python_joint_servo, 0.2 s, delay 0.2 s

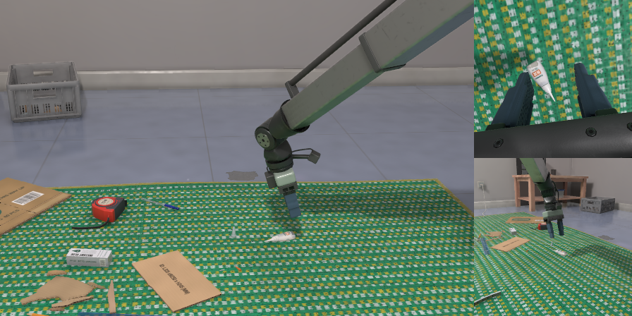R joints -30 50 265 269 -19 -59 -46, 746 327 127, 3 -30 -95, -100 5 -5, 50. Camera -558 672 806, 92 -14 -38, -14 -99 2
arm.servo_j([-0.518, 0.873, 0.265, 0.269, -0.327, -1.024, -0.805])
arm.gripper.move(0.050)

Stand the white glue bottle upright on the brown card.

arm.servo_j([-0.517, 0.857, 0.291, 0.294, -0.402, -0.990, -1.048])
